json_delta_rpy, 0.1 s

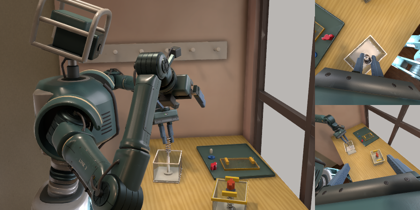R 356 -194 428, 38 70 -61, 91 -40 11, 110. L 341 256 156, 16 -33 -93, -90 -43 0, 21. Base. Camera 270 -1183 684, 2 97 -25, 100 -3 -2

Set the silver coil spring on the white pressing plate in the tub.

{"left": {"position": {"x": 0.0, "y": 0.0, "z": -9.1}, "grip": 0.14}}
